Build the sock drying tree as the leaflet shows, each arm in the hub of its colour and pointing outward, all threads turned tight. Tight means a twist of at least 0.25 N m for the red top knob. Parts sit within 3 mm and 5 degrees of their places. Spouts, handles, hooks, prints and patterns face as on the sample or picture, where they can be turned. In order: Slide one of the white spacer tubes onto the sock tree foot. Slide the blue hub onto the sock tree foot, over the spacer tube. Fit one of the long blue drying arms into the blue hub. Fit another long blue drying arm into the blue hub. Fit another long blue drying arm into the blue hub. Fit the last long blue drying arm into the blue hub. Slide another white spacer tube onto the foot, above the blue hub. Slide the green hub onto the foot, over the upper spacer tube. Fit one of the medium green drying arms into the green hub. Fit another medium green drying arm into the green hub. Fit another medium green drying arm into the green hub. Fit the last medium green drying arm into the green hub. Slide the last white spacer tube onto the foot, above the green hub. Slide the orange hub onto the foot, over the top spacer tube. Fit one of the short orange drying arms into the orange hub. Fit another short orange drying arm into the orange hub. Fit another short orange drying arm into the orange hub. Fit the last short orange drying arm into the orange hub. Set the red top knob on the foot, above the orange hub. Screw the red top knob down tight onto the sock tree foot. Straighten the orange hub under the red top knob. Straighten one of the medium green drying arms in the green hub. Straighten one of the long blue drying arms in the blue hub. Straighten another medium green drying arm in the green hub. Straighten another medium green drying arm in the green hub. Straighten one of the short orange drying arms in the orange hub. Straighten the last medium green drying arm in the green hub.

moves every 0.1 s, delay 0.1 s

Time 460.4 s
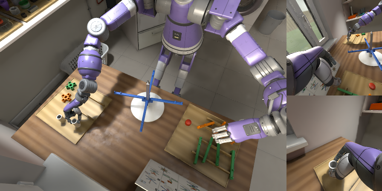C559 R407707334504584446400500493012t515527624i515565625m506543564r490542556e441637430 L574652301483596521595511528045t515483624i521423625m504423625r488422622e627635359

R546464513500481499500
R550464515500479499500e484475532
R551466514500479499500e488476527
R552466514500479500500e491479524
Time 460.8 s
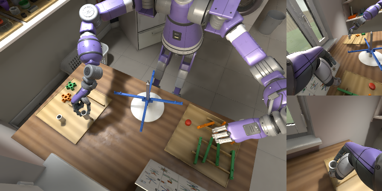C559 R425693340517584448405500468013t515527624i515565625m506544563r490543556e432628443 L574651301483596521595511528045t515483624i521423625m504423625r488422622e627635359

R552467514501479500500e493482521
R553465514501478500500e495481519
R552467514501478499500e497482515
R552466514500478499500e498481513
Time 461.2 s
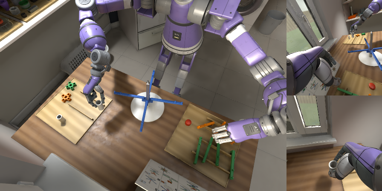C559 R447679347530584456418499442013t515527624i515565625m506544563r490543556e429620451 L574652301483596521595511528045t515483624i521423625m504423625r488422622e627635359

R553467514500478499500e499482509
R554467514500478500500t503515497m500501500e500482505
R555466513500478500500
R553468513500478499500
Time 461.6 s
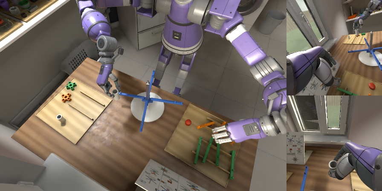C559 R468665354542584467439499421013t515527624i515565625m506545563r490543556e428612455 L574652301483596521595511528045t515483624i521423625m504423625r488422622e627635359

R554466513500478499500
R551469513501479500500
R550472513501479500500e505480490
R541480511500483500500t500515496e506484489
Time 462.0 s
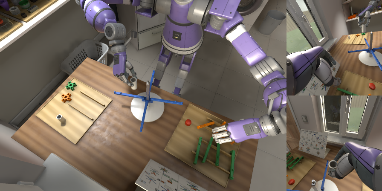C559 R490652361550584481466500406013t517527625i515565625m506545563r490543556e430605454 L574651301483596521595511528045t515483624i521423625m504423625r488422622e627635359

R532487508500487499500
R519497505500492499500
R509502502500496499500
hold
